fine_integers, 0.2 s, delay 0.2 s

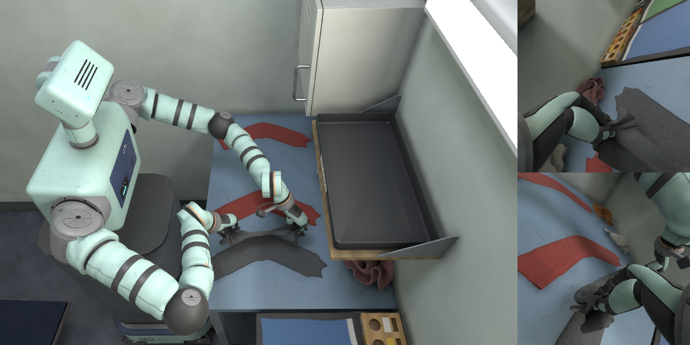R 368 -61 91, 0 0 -100, 88 47 0, 0, tips 11 30 105, 18 42 106, 3 42 105. L 585 -60 90, -1 0 -100, -89 45 1, 0, tips 13 -29 105, 18 -41 105, 3 -39 104. Base. Camera 485 -621 1072, -2 63 -77, 100 0 -2
36783,-6087,9128,-16134,-26928,1,0,1149,3015,10530,1817,4215,10554,322,4195,10541,58506,-6030,9010,16393,-26760,-94,0,1293,-2946,10490,1819,-4143,10531,335,-3949,10449,0,0,0

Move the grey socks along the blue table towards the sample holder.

36725,-7759,9097,-16135,-26923,43,0,1776,6941,8248,1415,1690,9089,461,2850,9736,58414,-7726,9017,16400,-26785,-19,0,1809,-6784,8295,1413,-1567,8938,458,-2904,9809,3,4,-1
